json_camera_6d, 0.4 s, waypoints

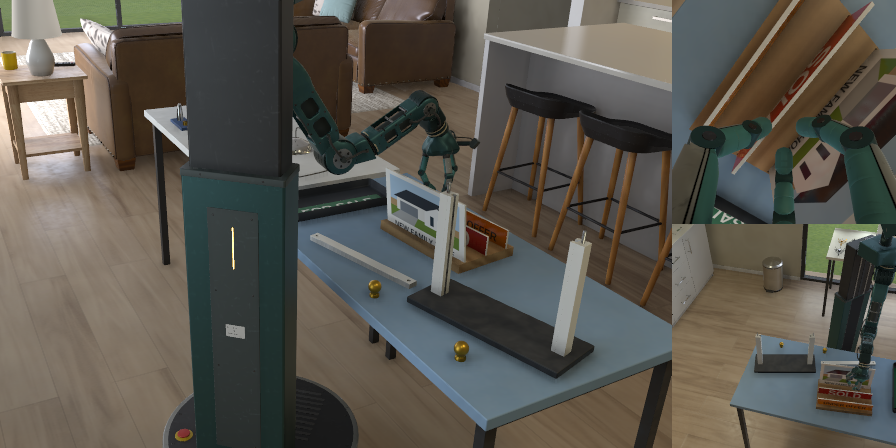R 287 -100 2029, 6 96 27, -71 23 -67, 29, tips 0 -23 153, 20 11 152, -20 11 152. Base. Camera 890, 3 -91 -41
{"arm": {"position": [0.287, -0.100, 2.029], "rotation": [0.702, 0.155, -0.695, -0.710, 0.232, -0.665], "gripper": 0.029, "thumb": [0.000, -0.023, 0.153], "index": [0.020, 0.011, 0.152], "middle": [-0.020, 0.011, 0.152]}, "base": [0.000, 0.000, 0.000]}

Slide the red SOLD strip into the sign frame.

{"arm": {"position": [0.298, -0.054, 2.015], "rotation": [0.574, 0.175, -0.800, -0.815, 0.213, -0.538], "gripper": 0.029, "thumb": [0.000, -0.023, 0.153], "index": [0.020, 0.011, 0.153], "middle": [-0.020, 0.012, 0.153]}, "base": [0.000, 0.000, 0.001]}
